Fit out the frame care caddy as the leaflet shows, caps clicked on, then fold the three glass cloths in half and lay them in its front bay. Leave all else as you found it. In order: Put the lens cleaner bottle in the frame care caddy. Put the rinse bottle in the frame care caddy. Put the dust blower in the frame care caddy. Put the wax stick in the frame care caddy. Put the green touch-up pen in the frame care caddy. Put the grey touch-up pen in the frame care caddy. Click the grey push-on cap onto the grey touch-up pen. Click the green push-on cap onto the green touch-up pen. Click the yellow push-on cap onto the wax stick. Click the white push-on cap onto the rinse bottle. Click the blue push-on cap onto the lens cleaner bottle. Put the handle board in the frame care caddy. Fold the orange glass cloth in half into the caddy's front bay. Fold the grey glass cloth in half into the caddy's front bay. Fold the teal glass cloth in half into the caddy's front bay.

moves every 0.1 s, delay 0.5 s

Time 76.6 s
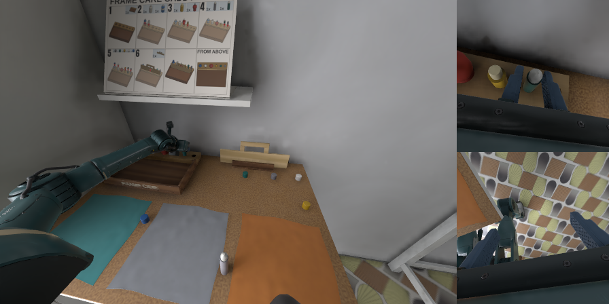C533 R599575256499600501595501469110e627542188 L443602415512565575599500485031e399566308 E518533

L498482480501501500500
L501482477501503500500
L507485474500508500500
L514490472500514500514
L520495470500517500500
L523498470499517500500
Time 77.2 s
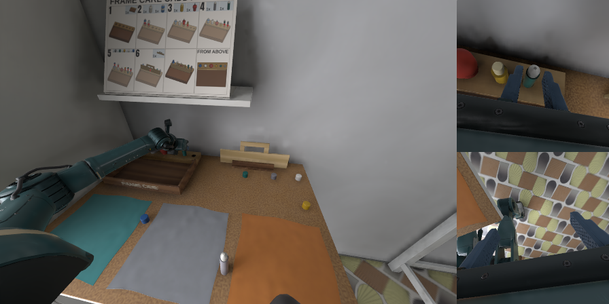C533 R599575256499600501595501469110e627542189 L443597410512564576599499484031e394564305 E518533

L523499472499517500500
L522500472500517500500
L522500472500517500500
L522500473500517500500
L522500473499517500500
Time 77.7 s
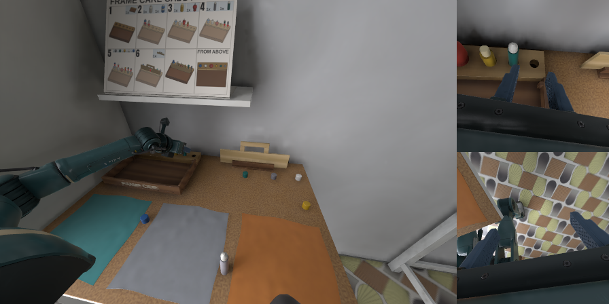C533 R599575256499600501595501469110e627542189 L451592394530564571592500462045e386559298 E518533

L521500472499517500500
L521500472500517500500
L521499472500517500500
L521499472500517500500
L520500471500517500500
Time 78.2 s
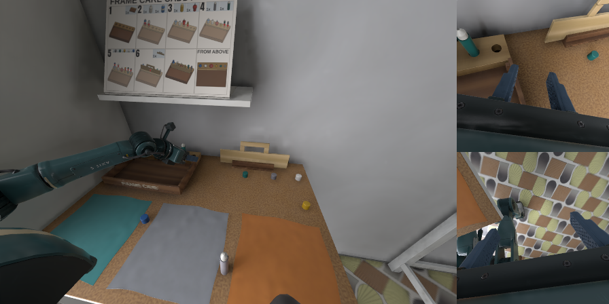C533 R599576256499600501595501469110e627542189 L463592379550564558576500435045e382557294 E518533

L520500471499517500500
L519499471499517500500
L517500471500517500500
L514500470500517500500
L511500468500517500500
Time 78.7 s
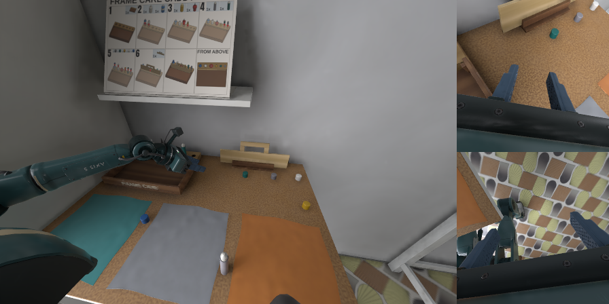C533 R599575256499600501595501469110e627542189 L474592364566564540552500414045e381556292 E518533

L509501468500517500500
L507501467499517500500
L505501467499517500500
L504501466500517500500
L504501466500517500500
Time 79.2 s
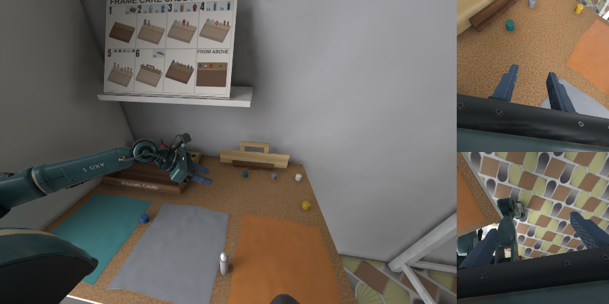C533 R599576256499600501595501469110e627542188 L483591347575564517522500403045e381557293 E518533

L504501466500517500500e500498501
L504501466499517500500
L503500467499517500500
L503501466500517500500
L504501466500517500500
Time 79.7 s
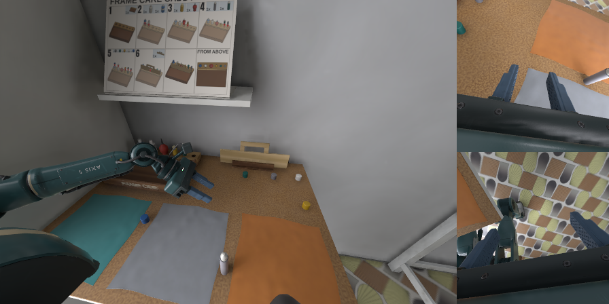C533 R599575256499600501595501469110e627542189 L486592329576564493490500400045e381557292 E518533

L504501466500517500500
L505504466500517500500
L506507467499515500500
L510511471499511500500
L512516478500507500500
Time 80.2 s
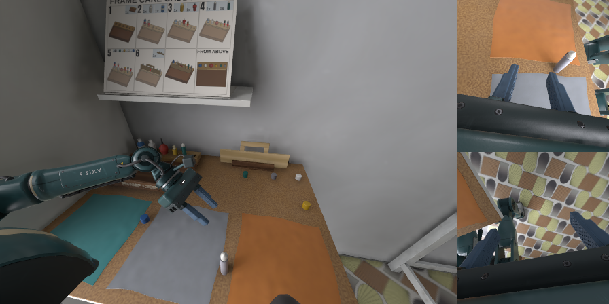C533 R599575256499600501595501469110e627542189 L488592311570564469460500408045e382558293 E518533

L514519483
L515520486
L513516490
L509511493500500500500
L504506497
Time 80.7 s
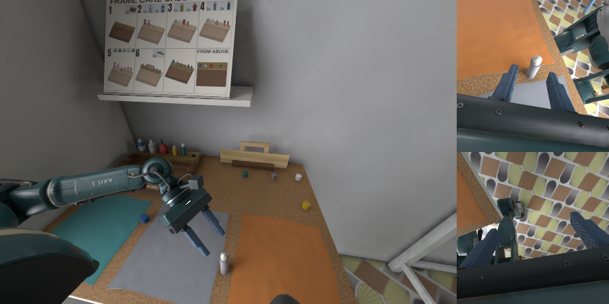C533 R599575256499600501595501469110e627542189 L492597295561564453439500421045e387564297 E518533

hold
hold
L501500502500500500496
L502500503
L502500502500500500494
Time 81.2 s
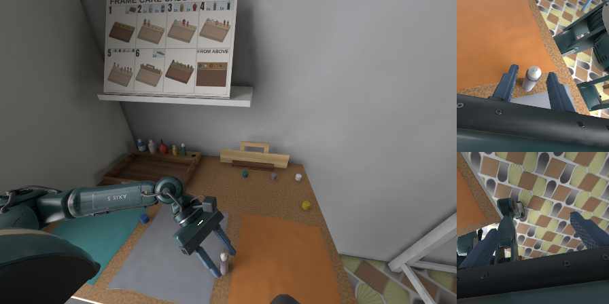C533 R599575256499600501595501469110e627542189 L498605289560564453438500421045e391570299 E518533

hold
L500500500500500500494
hold
L500500501500500500494
hold
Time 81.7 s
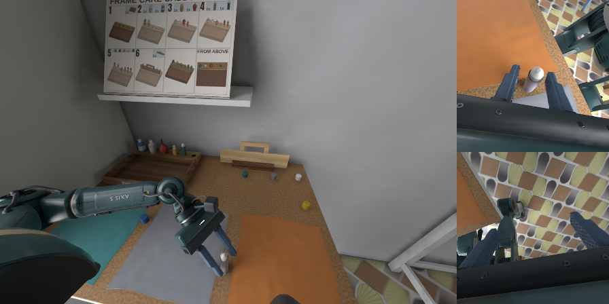C533 R599575256499600501595501469110e627542189 L498605290560564453438500421035e392571300 E518533

L500500500500500500494
hold
L500500499500500500494
hold
L500500500500500500494
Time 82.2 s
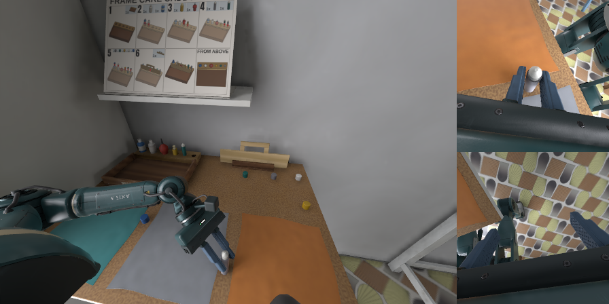C533 R599575256499600501595501469110e627542189 L499605291560564453438500421019e392571300 E518533

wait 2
L500490500
L500480500
L499471502
L499468505500499500500
L497474513500494500500
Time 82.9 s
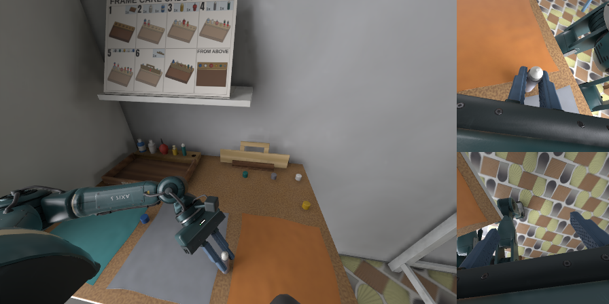C533 R599575256499600501595501469110e627542189 L499605290560564453438500421019e392571300 E518533

L496484523500488500500
L494492530500485500500
L493498534500484500500
L493500535500483500500
L492500536500483500500e490488491
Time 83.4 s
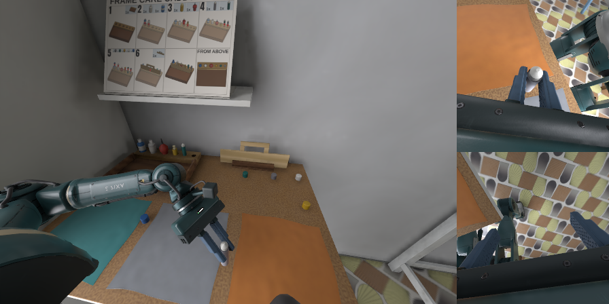C533 R599575256499600501595501469110e627542189 L498592292561564454440500420019e391566301 E518533

L492500536500483500500
L492500536500483500500
L492500536501484500500
L491500536501484500500
L491500536500483500500
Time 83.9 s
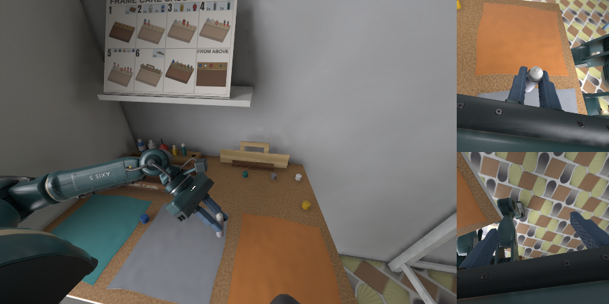C533 R599575256499600501595501469110e627542189 L495589309572564473465500406019e385560296 E518533

L491500536500483500500
L491500536501483500500
L491500536501483500500
L490500535500483500500
L489500534500483500500
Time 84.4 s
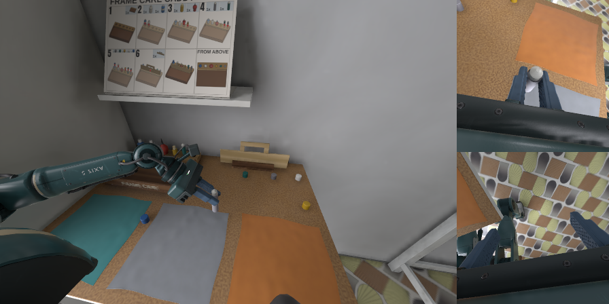C533 R599576256499600501595501469110e627542188 L490589329576564497495500400019e382557294 E518533

L488500534501483500500
L487501533501483500500
L486501532500483499500
L486500533500483499500
L486500532500484500500
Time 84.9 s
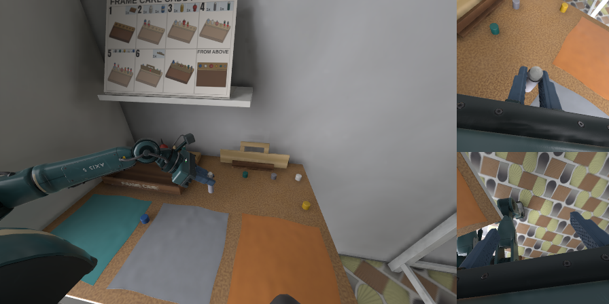C533 R599576256499600501595501469110e627542188 L485589348574564521527500404019e382557294 E518533

L485501532500484501500
L485501532501483500500
L485500532501483500500e506500508
L485500531500483500500e508502509
L485500531500483500500
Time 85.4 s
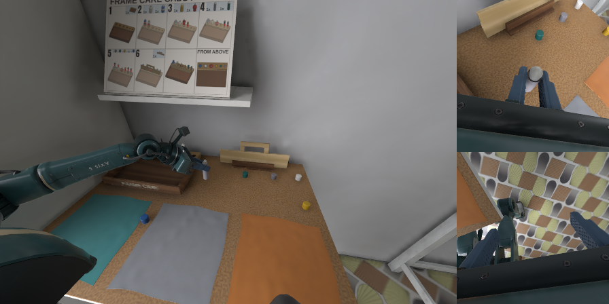C533 R599576256499600501595501469110e627542188 L477590368563564544558500419019e384558296 E518533

L485501531500483500500
L484501531501483500500
L484500531501483500500
L484500531500483500500
L484501532500483501500
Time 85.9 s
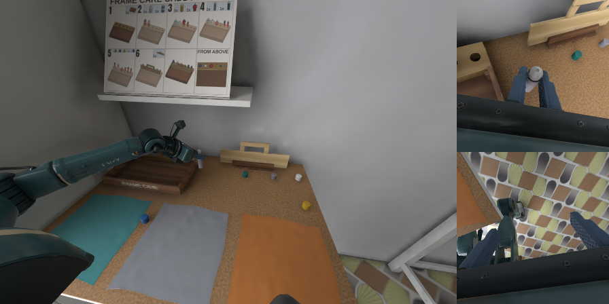C533 R599576256499600501595501469110e627542188 L469590383548564560579500438019e388560300 E518533

L484502532500484501500
L487504526501487500500
L490506519501490500500
L494509511
L496509507
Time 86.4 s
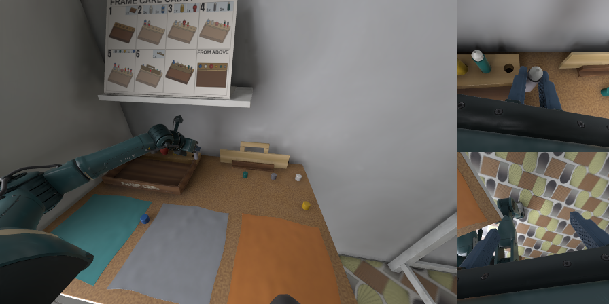C533 R599576256499600501595501469110e627542188 L461591401526564572594500466019e396564307 E518533

L498506503500500500500
L500502501
hold
hold
hold
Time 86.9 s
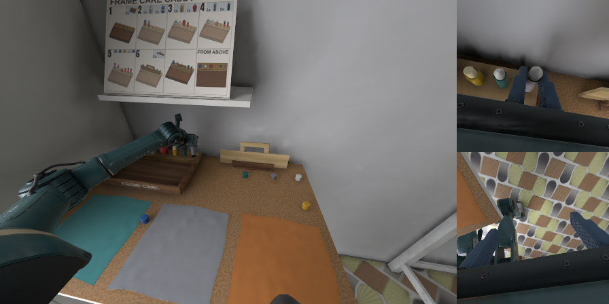C533 R599576256499600501595501469110e627542188 L455594411513564576599500483019e402566311 E518533

hold
L500501500
L500503500
L500505500
L501506500
L500506500
L500500500
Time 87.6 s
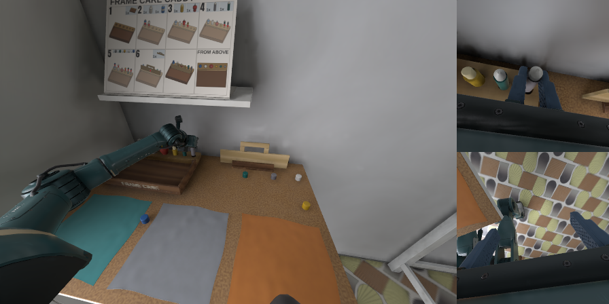C533 R599576256499600501595501469110e627542188 L455595412513564576599500483019e402567311 E518533

hold
hold
hold
hold
hold
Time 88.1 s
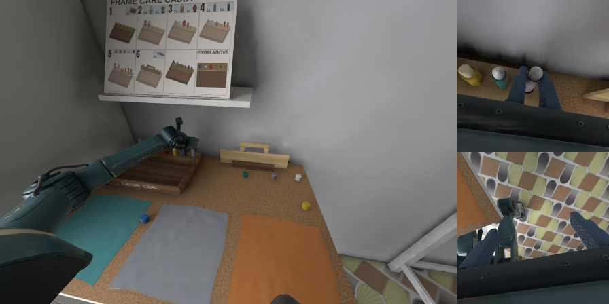C533 R599576256499600501595501469110e627542188 L455597412513564576599500483019e402567311 E518533

hold
L500500499
L501500498
hold
L500500499
L500502499
L500504500
L500505500
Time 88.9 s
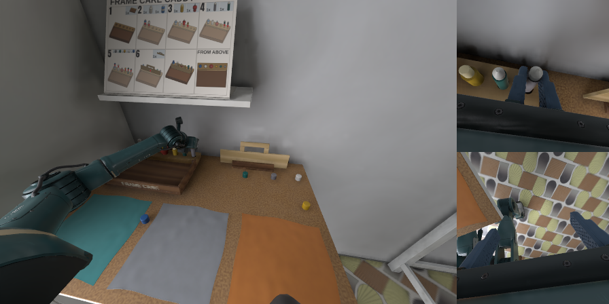C533 R599576256499600501595501469110e627542188 L455597412513564576599500483019e402567311 E518533

L500505500
L500505500
L500505500
L500505500
L500505500
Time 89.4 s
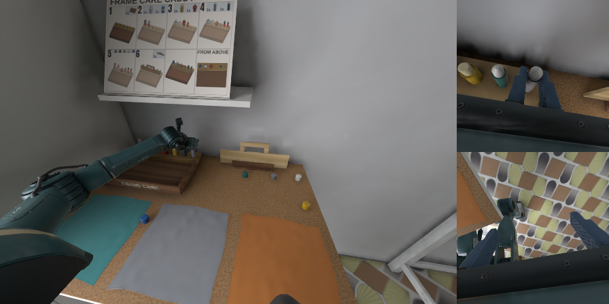C533 R599576256499600501595501469110e627542188 L455598411513564576599500483019e402568310 E518533

L500506500
L500506500
L500505500
L500504500
L500505500
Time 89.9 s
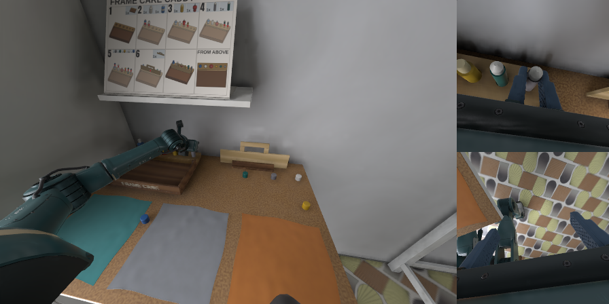C533 R599576256499600501595501469110e627542188 L455601411513564576599500483019e402569310 E518533

hold
L500501500500500500500
hold
L500501500499500500500
hold
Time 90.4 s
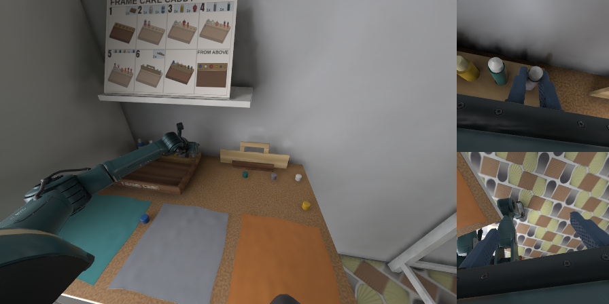C533 R599576256499600501595501469110e627542189 L455603412513563576599500483019e402570310 E518533

hold
hold
L500501500500500500512
hold
hold
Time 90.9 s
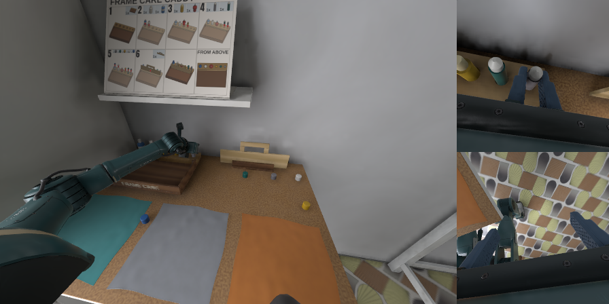C533 R599576256499600501595501469110e627542188 L455602412513564576599500483019e402570310 E518533

hold
hold
hold
hold
L499494494
L499487487
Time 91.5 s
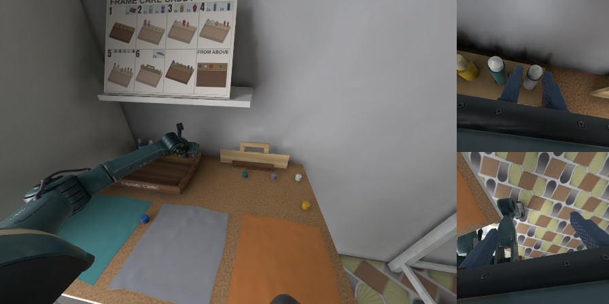C533 R599576256499600501595501469110e627542188 L455603411513564576599500483031e402570310 E518533

L499482481
L504481478499501500500
L515487479499504500500
L527494482500507500513
L536501484500509500500
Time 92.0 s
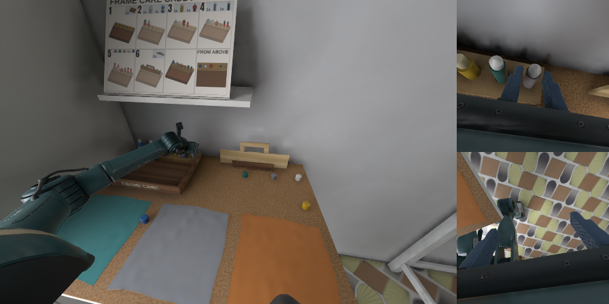C533 R599576256499600501595501469110e627542188 L455600409513564576599500483031e400569309 E518533

L540504485500509500500
L540505486500509500500
L541505486499509500500
L541505486499509500500
L540504486500509500500e516504509
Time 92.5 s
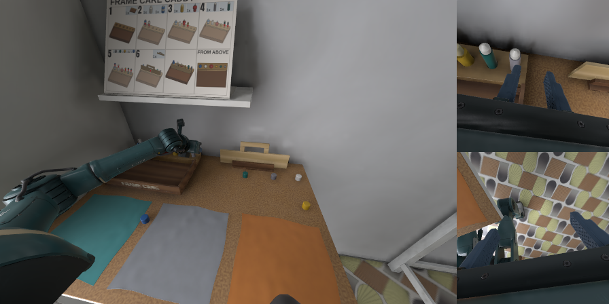C533 R599576256499600501595501469110e627542188 L467595397521564574596500473044e398568308 E518533

L540504486500509500500
L540504486500509500500
L540506485500509500500
L540505486500509500500
L540505486500509499500
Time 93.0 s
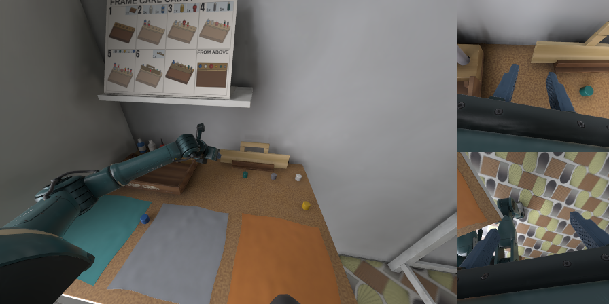C533 R599576256499600501595501469110e627542188 L487597390532565570591500459044e407572312 E518533

L540505487500509499500
L540507490500509500500
L540509494500508500500
L540511496500507500500e529502507
L540511498500507500500
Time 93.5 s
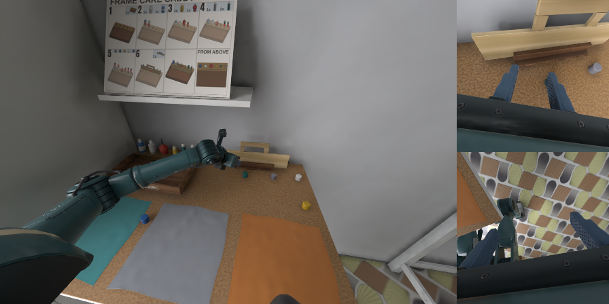C533 R599576256499600501595501469110e627542188 L509599383543564563583500444044e418575316 E518533

L540511498500507500500
L539511498500507500500
L535511498500506500500
L529509499500505500500
L521506499
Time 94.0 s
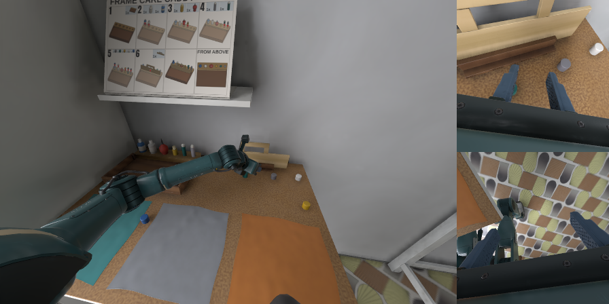C533 R599576256499600501595501469110e627542188 L531605379552564556574500432044e433577320 E518533

L514504500500502500500
L507502500
hold
hold
hold
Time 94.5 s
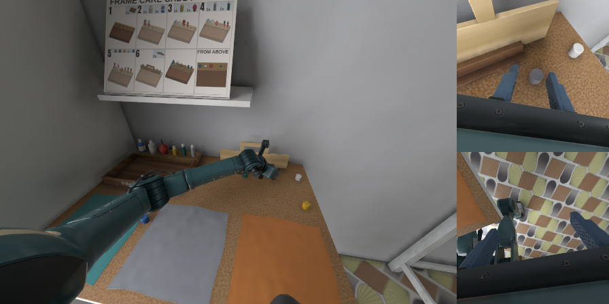C533 R599576256499600501595501469110e627542188 L548610379557565551567500425044e448578320 E518533

hold
L500503500
L500505501
L500505501500500499500
L500505501
L500505501
L500505500
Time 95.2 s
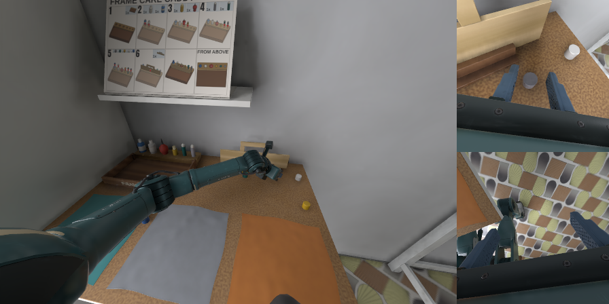C533 R599576256499600501595501469110e627542188 L550610379558565550566500425044e450578320 E518533

L500505500
L500505501
L500505501
L500504500
L500502500
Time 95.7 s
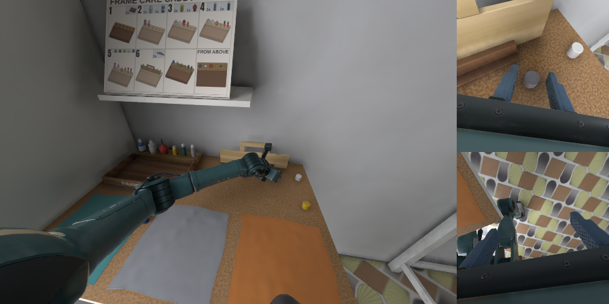C533 R599576256499600501595501469110e627542188 L550613379558564550566499425044e450579319 E518533

hold
hold
L500500500500500500460
L500500500500500500460
L500500500500500500460
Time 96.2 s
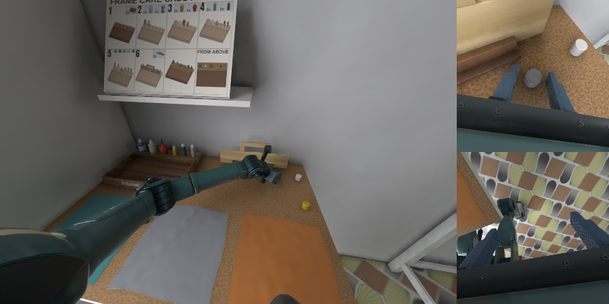C533 R599576256499600501595501469110e627542188 L550616379558564550566499425044e450580319 E518533

L500500500500500500466
hold
hold
hold
hold
L498491499
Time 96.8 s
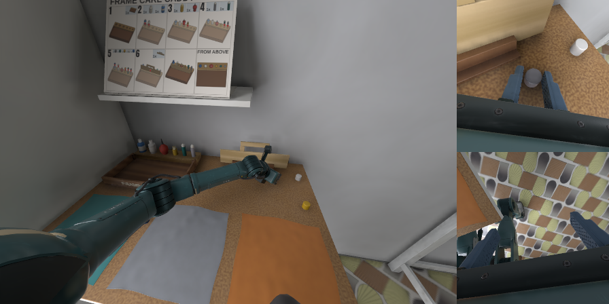C533 R599576256499600501595501469110e627542188 L550616379558564550566499425023e450580319 E518533

L495482498
L488476499500498500500
L479477500500496500500
L467481504500494500500
L459485506500493500500
L457488507500492500500e466494499
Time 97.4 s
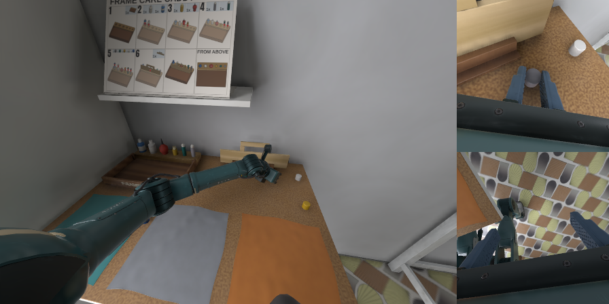C533 R599576256499600501595501469110e627542188 L549612379558564550566499425022e449579320 E518533

L458489507500492500500
L458489507500492500500
L458490507500492500500
L458490507500492500500
L458489507500492500500
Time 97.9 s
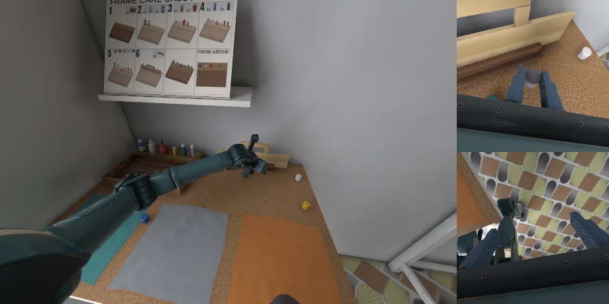C533 R599576256499600501595501469110e627542188 L532602381552564557574499433022e434576320 E518533

L458489506500492501500
L457489507500492501500
L458490508500492500500
L458492509500492500500
L458494512500491500500e479489491
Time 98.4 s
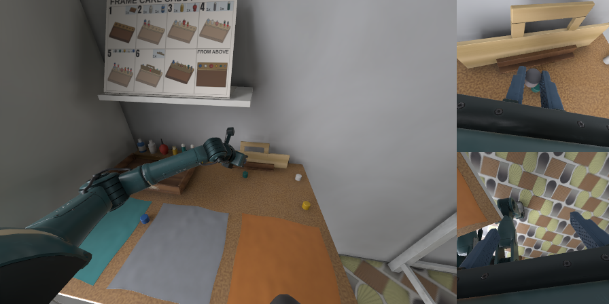C533 R599576256499600501595501469110e627542188 L508596385543564564583499444022e418574317 E518533

L457495514500490500500
L458496515500490500500
L458497515500489500500
L457497517500489500500
L458497518500490500500
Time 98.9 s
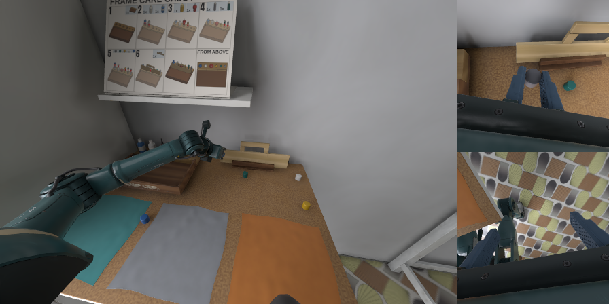C533 R599576256499600501595501469110e627542188 L485591389532564570591500458022e404569311 E518533

L466498518500492500500
L476499517500494501500
L484499515500496501500
L489499511500497500500
hold
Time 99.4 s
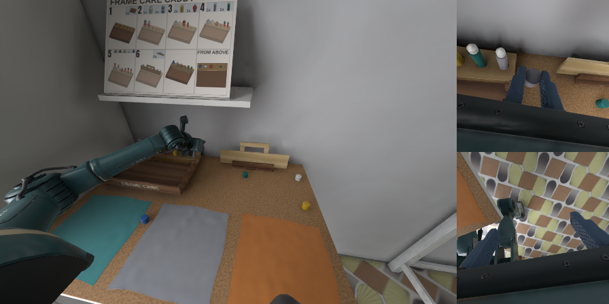C533 R599576256499600501595501469110e627542188 L462590398518564575597499477022e397566307 E518533

L499500501
L500500500
hold
hold
L500500502
